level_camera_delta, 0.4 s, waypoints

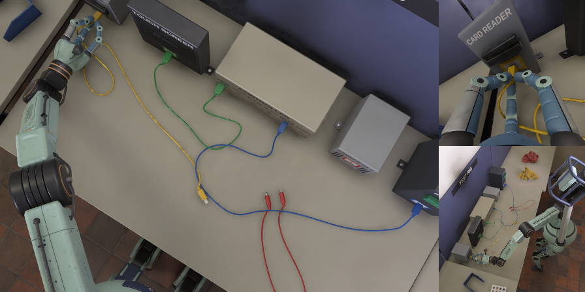R -346 1133 471, 44 16 88, 37 86 -35, 8, tips 0 -9 145, 9 7 145, -14 7 145. Base. Camera 1184, 0 99 11, 100 0 0

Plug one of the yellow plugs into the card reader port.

R504500501496502491492t500512494i483489489m521489489 B501500499
